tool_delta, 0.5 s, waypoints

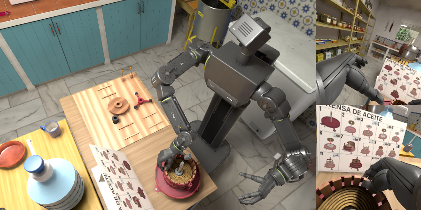R 99 1013 354, 5 91 -41, -100 3 -6, 3, tips 13 31 104, 20 47 105, 5 46 105, -9 36 47, -18 35 43. L 366 813 225, -85 49 20, 29 12 95, 81, tips 13 10 103, 18 -89 104, 3 -89 105, -11 -90 102, -24 -88 86. Base. Camera 1960, 5 81 58, 100 -6 0

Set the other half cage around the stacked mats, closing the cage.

R500500501500500500506t500496501i500503500m499503500r500500500l500500500 L500500500500500500500 B500500500
